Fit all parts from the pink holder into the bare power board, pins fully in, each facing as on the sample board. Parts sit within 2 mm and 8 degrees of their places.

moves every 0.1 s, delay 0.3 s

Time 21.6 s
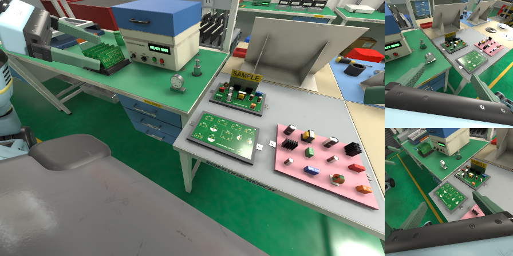C552 R568526292450559564582508557110e624556221 L442531335576551540539513409110e377574293 E529552

hold
hold
E497499
E479496
E449490
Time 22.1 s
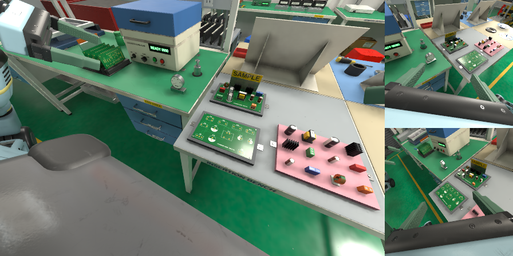C552 R568526292450559564582508557110e623556221 L442531335576551540539513409110e377574293 E529552

E417483
E398479
E400480
E423485
hold
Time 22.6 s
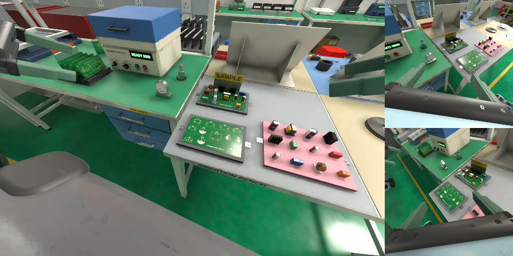C550 R556527302440559554571508570110e623556241 L425531323568551552554513417110e369574270 E519550

hold
hold
hold
hold
hold
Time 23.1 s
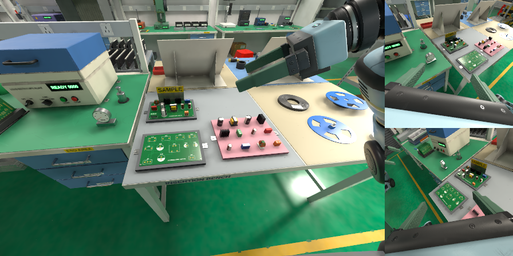C546 R526528317424559528540508591110e611558285 L397533288544551574581513443110e363576217 E497545

hold
R497505505499507498500
R493511510498515496500
R488517515497522494500
R486520518496528493500
R486522519496531492500
R487521518496531492500
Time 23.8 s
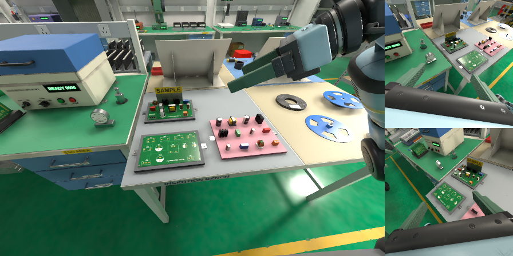C545 R523531320431562537553508584110e608555287 L396533287544551574581513443110e363576217 E497545

R488519515497528493500e474481515
R490517513497524494500e480474511
R493512509498518495500e487473507
R496508506499512497500e493478503
R498504503499506499500e497488501
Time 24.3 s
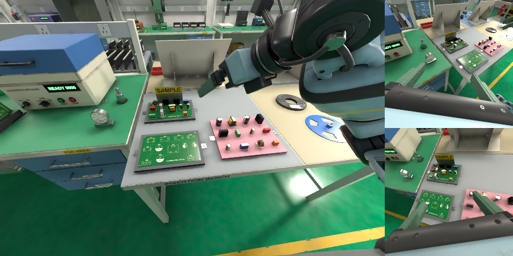C545 R516542328464572559587504548110e598548294 L396533287544551574581513443110e363576217 E497545

hold
hold
hold
hold
hold
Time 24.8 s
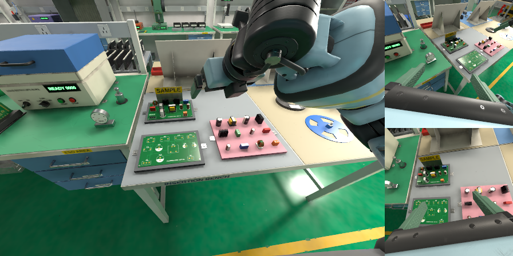C545 R514546331480575563595500530110e594540296 L396533287544551574581513443110e363576217 E497545

hold
R511506503
R523513506501501500500
R536520509501503500500
R545525511501504500460
R550528512501504500460
R552529512502504500460
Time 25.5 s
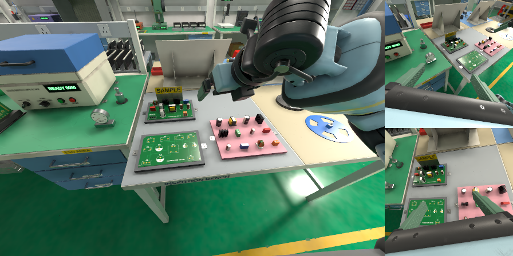C545 R521549333481575563596500529110e599542294 L396533287544551574581513443110e363576217 E497545

R552528513502504501460
R552529513501504501460
R552529512501504500500e534506462
R551529512502504500500e530502462
R550530512502504500500
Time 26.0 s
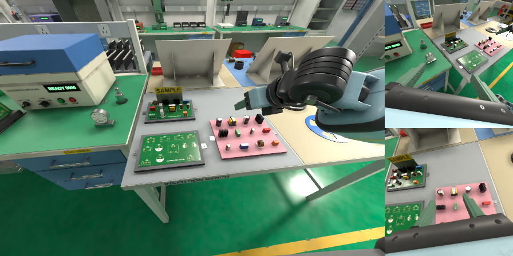C545 R548565340485573566598500522057e621552279 L396533287544551574581513443110e363576217 E497545

R547532511501504500500
R536533508501503500500
R524532506501502500500
R512526503
R504518501
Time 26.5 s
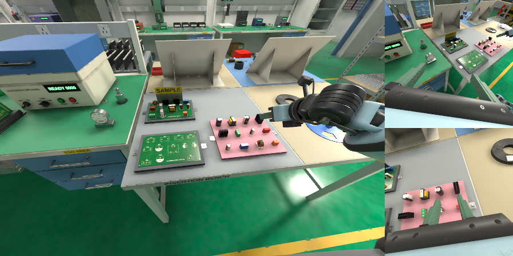C545 R575583347490571569599500515039e637555257 L396533287544551574581513443110e363576217 E497545

R501510500
hold
hold
hold
hold
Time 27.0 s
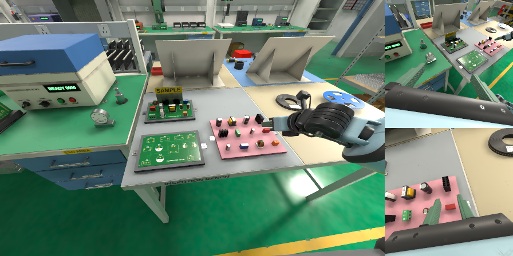C545 R578592348490571570599500514039e638557254 L396533287544551574581513443110e363576217 E497545

R499506498
R498513497500501500500
R499517497
R499515499
R500510500
R500505500
hold
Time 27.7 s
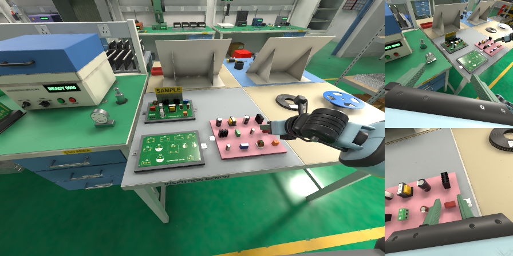C545 R578596347491571570599500513039e638559254 L396533287544551574581513443110e363576217 E497545

hold
R500500500500500500461
hold
hold
hold
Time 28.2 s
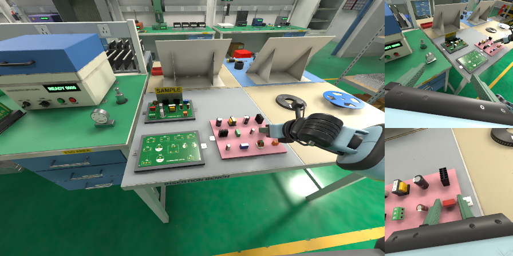C545 R578599347491571570599500513039e638560254 L396533287544551574581513443110e363576217 E497545

hold
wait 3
R500488500
R498475499e501489503
R487463497
R473460495
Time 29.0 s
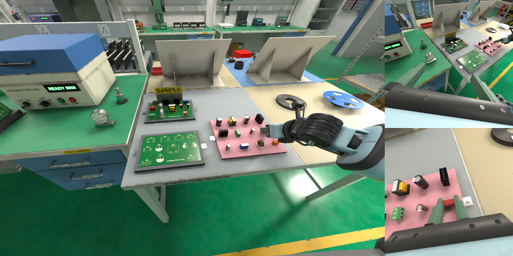C545 R578599347491571570599500513025e638560254 L396533287544551574581513443110e363576217 E497545

R456472492
R443488490
R437497489e465513542
R436500489e461511542
R437500489
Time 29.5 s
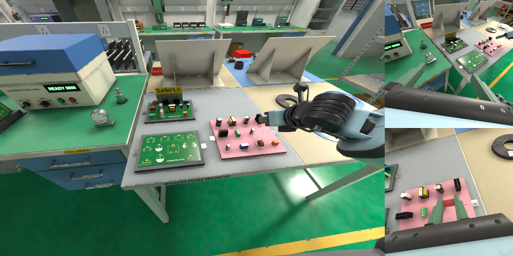C545 R567583345491571570599500513025e634557262 L396533287544551574581513443110e363576217 E497545

R437500488
R437500488
R436501488e443502532
R436500488e445484530
R436500488500499500500e446467528
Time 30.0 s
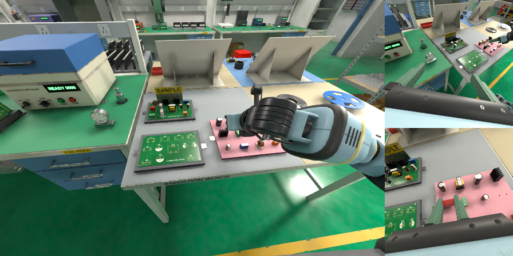C545 R533582338491571570599500513025e611564283 L396533287544551574581513443110e363576217 E497545

R437500488e445460523
R437500488e441468516
R437499488e438474509
R437501488e438483503
R438501488
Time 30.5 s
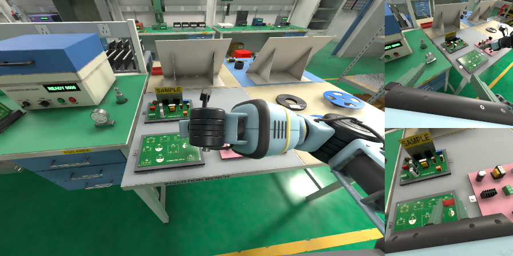C545 R496582330491571570599499513025e574551300 L396533287544551574581513443110e363576217 E497545

R440505488
R451514490
R465523493
R482524497
R495520499
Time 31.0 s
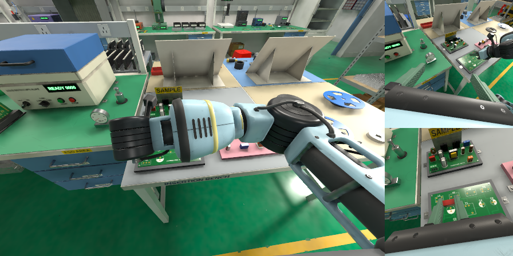C545 R463584324491571570599499513025e542548298 L396533287544551574581513443110e363576217 E497545

R501513501
R501508500500500500500
R500505500
R500503500
hold
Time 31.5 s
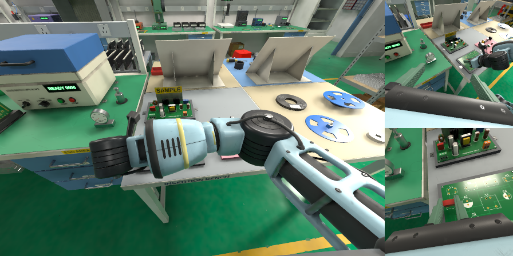C545 R456593322491571570599500514025e538552296 L396533287544551574581513443110e363576217 E497545

hold
hold
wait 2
R500502500
R500503500
R500504500
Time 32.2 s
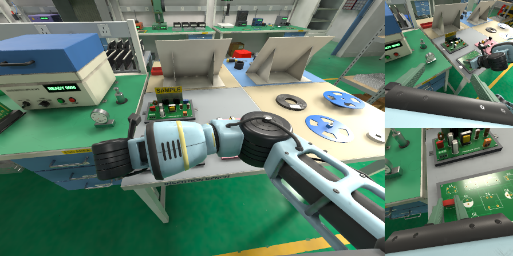C545 R456595322491571570599500513025e538553296 L396533287544551574581513443110e363576217 E497545

R500503500
R501503500
R501503500
R500504500
R500504500
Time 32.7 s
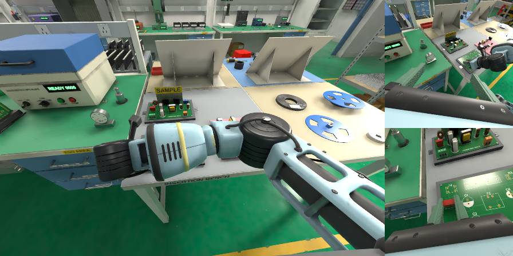C545 R456596322491571570599500513025e538554296 L396533287544551574581513443110e363576217 E497545

R500505499
R500506500
hold
hold
R500502500500500499510
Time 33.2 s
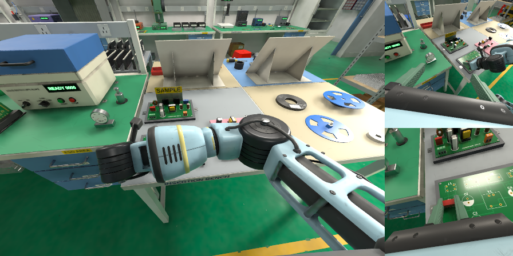C545 R456598322491571570599500513025e538555295 L396533287544551574581513443110e363576217 E497545

R500502500500500499507
R500501500500500500500
hold
hold
hold
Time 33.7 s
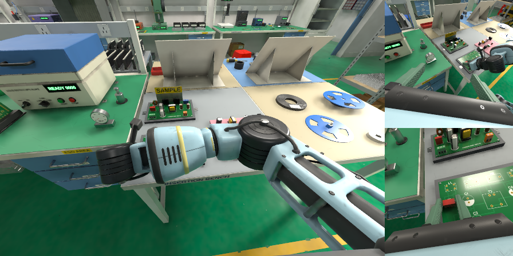C545 R456599322491571570599499513032e537555295 L396533287544551574581513443110e363576217 E497545

R500488500
R502475500
R514464501e514471508
R529462502e527464511
R545473502e542475511
R556488502
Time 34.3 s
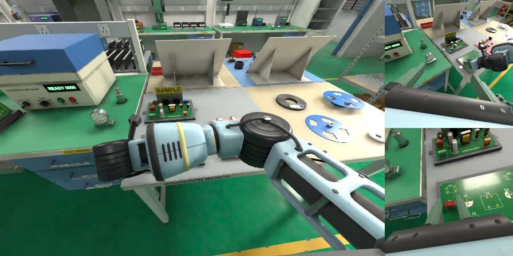C545 R456593322491571570599499513032e538553296 L396533287544551574581513443110e363576217 E497545

R561497503
R562500503
R563501502
R563501502499501500500e564498491
R563501503e565496485
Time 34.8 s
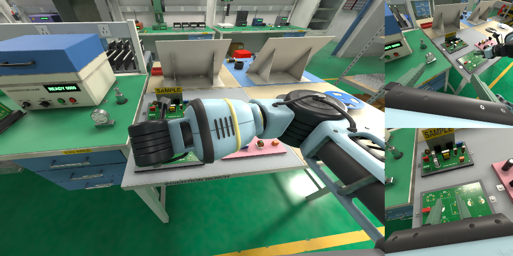C545 R481583324491571570599500514032e561543301 L396533287544551574581513443110e364576217 E497545

R562500503e565498479
R562500502e563499473
R562501502e563499466
R562500503e561499459
R562500503e557499453
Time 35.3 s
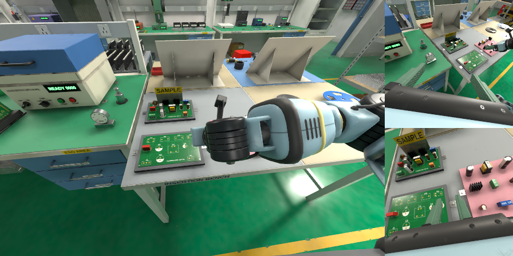C545 R514582325491571570599500513032e596542295 L396533287544551574581513443110e364576217 E497545

R561501502e553500448
R559503502e545500446
R550510501
R538517501
R521518501
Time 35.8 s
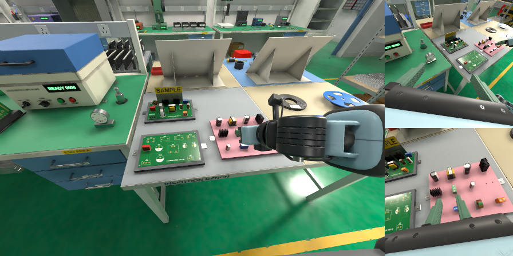C545 R547582327491571570599500513032e628542272 L396533287544551574581513443110e363576217 E497545

R509516501
R502510500
R500504500
hold
hold
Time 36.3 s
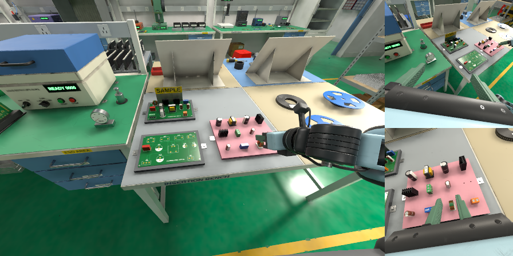C545 R564590328491571569599500513032e639544256 L396533287544551574581513443110e363576217 E497545

hold
R500507501499500500500
R500514501
R501517501
R501515500500499501500
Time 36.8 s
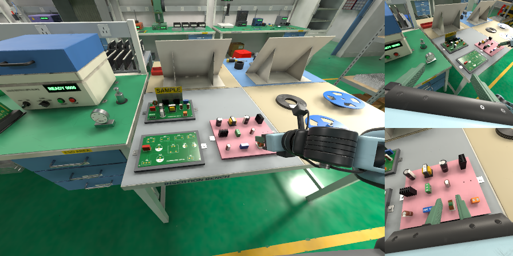C545 R564591328491571569599500513032e639545256 L396533287544551574581513443110e363576217 E497545

R500510500
R500505500500500500500
hold
hold
R500500500500500500468
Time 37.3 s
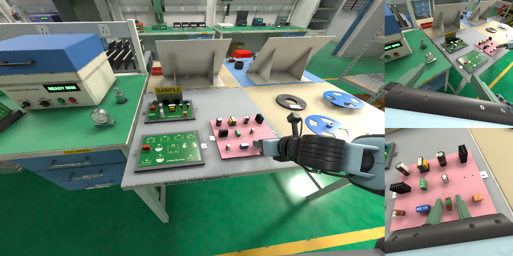C545 R564598328490572569599501514032e639547256 L396533287544551574581513443110e363576217 E497545

hold
hold
hold
hold
hold
hold
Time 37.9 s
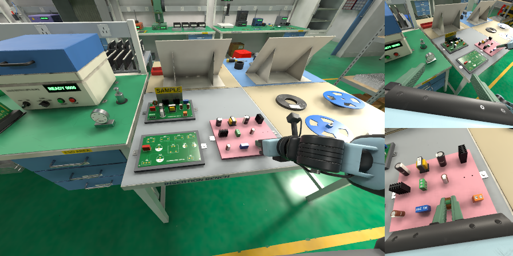C545 R565598328490572569599501513011e639548256 L396533287544551574581513443110e363576217 E497545

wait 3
R500490499
R498477500
R488463501500495500500e498485505
R474458503500490500500e493482514
R456469504500483500500e487488524
R441485505500476500500e480494532
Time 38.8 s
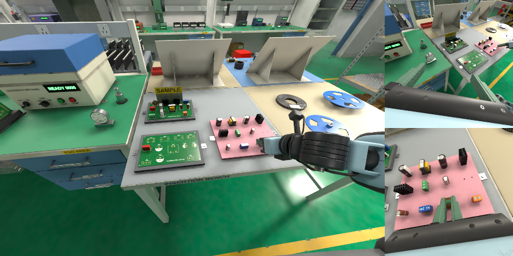C545 R564594328490572569599501513011e639546256 L396533287544551574581513443110e363576217 E497545

R434495505500473501500e475498535
R433498504500473501500e473499535
R433500503500473501500e469499535
R433500503501473500500e464499535
R434500503501473500500e462498533
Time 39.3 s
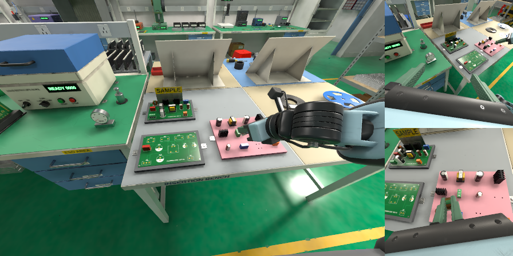C545 R540581330468572561589501546011e630541270 L396533287544551574581513443110e364576217 E497545

R435500503500473501500e458499531
R435500503500473501500e454500529
R435500502500473501500
R436500502500473501500
R437501502501474500500
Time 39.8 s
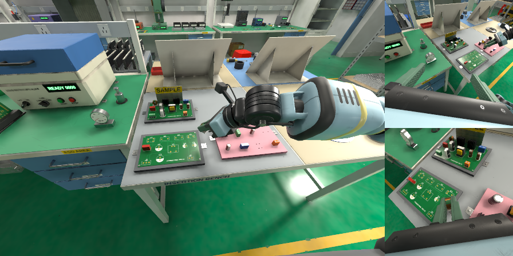C545 R504580330442572538555501583011e610539288 L396533287544551574581513443110e363575217 E497545

R437503502501474500500
R441507501500475501500
R454517500500480501500
R470526500500487500500
R486526501501494500500
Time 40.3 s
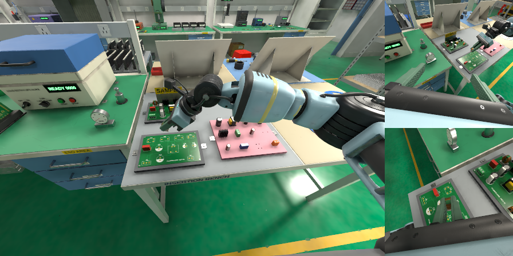C545 R469581331431572505508501600011e579544300 L396533287544551574581513443110e363576217 E497545

R496521501
R501513501
R501507500
R501504500
R500503500
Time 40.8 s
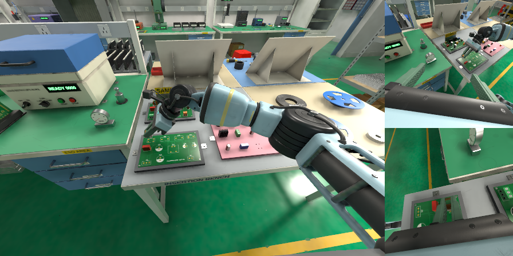C545 R455592331431571490487501599011e561554300 L396533287544551574581513443110e364576217 E497545

hold
hold
R500500500
hold
hold
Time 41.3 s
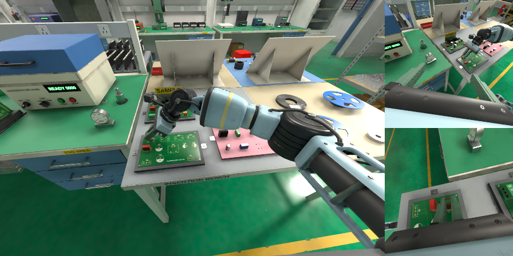C545 R455594331431571490487500599011e561555300 L396533287544551574581513443110e364576217 E497545

R501501500
R501503500
R501504500
R500503500
R500503500
R500503499
R500503499
R500503500
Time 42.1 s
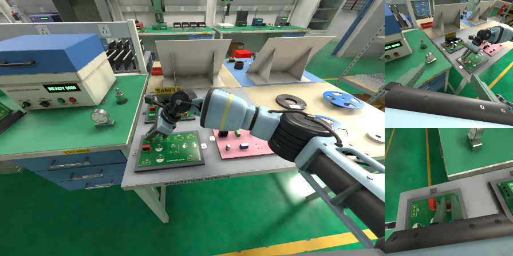C545 R455596331431571490487500599011e562556300 L396533287544551574581513443110e364576217 E497545

R500505500
R500507500
hold
hold
R500501500
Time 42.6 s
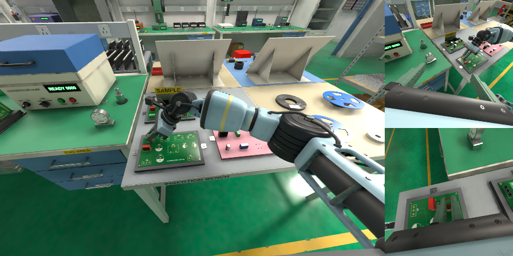C545 R455597331430571491487500599011e562556300 L396533287544551574581513443110e363576217 E497545

R500496500
R500495500
R500496500
hold
hold
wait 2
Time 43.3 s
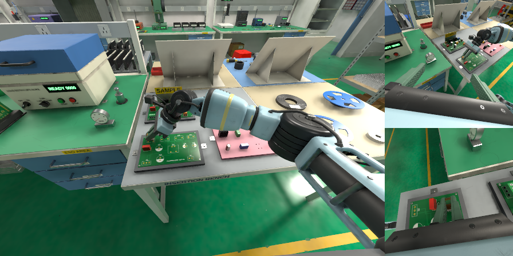C545 R455595331431571490487500599011e562555300 L396533287544551574581513443110e364576217 E497545

hold
R500501500
hold
R500502500
hold
R500502500
hold
R500503500
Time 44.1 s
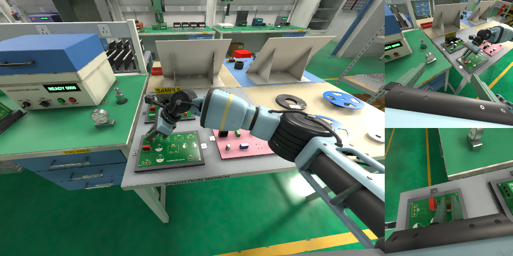C545 R455596331431571490487501599011e562556300 L396533287544551574581513443110e364576217 E497545

R500504500
R500505500
R500505500
hold
R500502500
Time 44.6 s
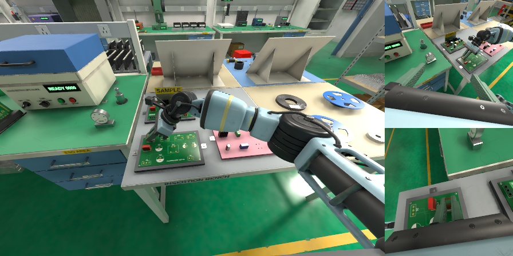C545 R455597331431571491487500599011e562556300 L396533287544551574581513443110e364576217 E497545

hold
hold
R500502500499500500510
R500502500499500500507
hold
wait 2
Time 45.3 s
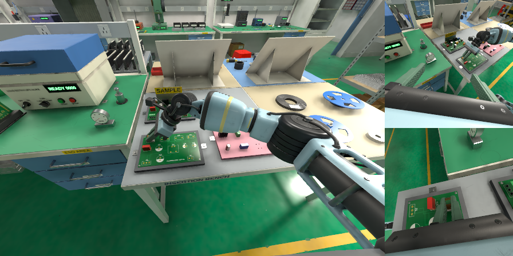C545 R455598331431571490487501599014e561557300 L396533287544551574581513443110e364576217 E497545

hold
hold
R500488500
R502475500
R514465501
R529464503
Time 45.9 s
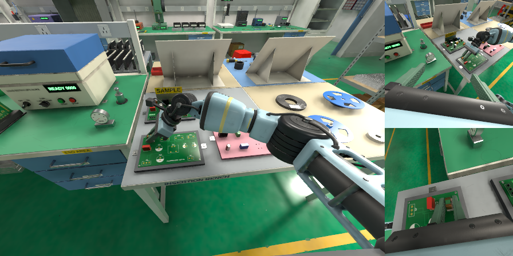C545 R455597331431571490487501599018e561556300 L396533287544551574581513443110e364576217 E497545

R545475505e540485500
R555489505500499500523
R560498505
R560500505500500500500
R560501505
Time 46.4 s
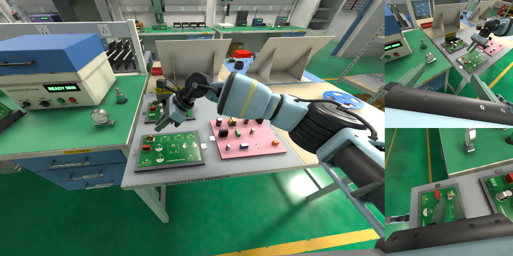C545 R470583333431571490487501599018e573549301 L396533287544551574581513443110e364576217 E497545

R560501505
R560501505
R560501506
R560501506e534497480
R560501505
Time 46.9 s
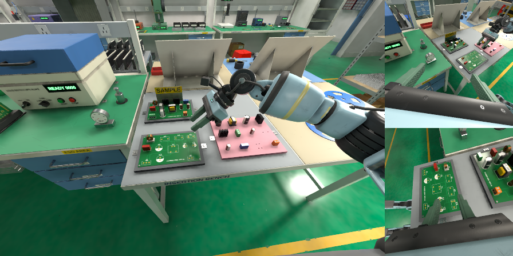C545 R502582336431571491487500599041e598550294 L396533287544551574581513443110e363576217 E497545

R559502505
R555507505
R543516504
R529523503
R514523501
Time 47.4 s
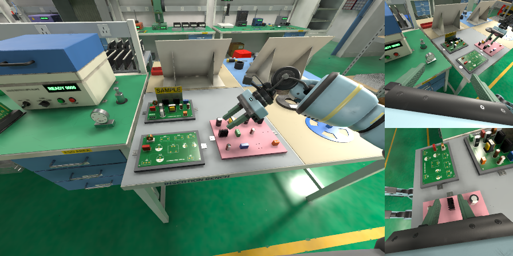C545 R534583339430571491487500599041e616551283 L396533287544551574581513443110e363576217 E497545

R504518501
R500511500
hold
hold
hold
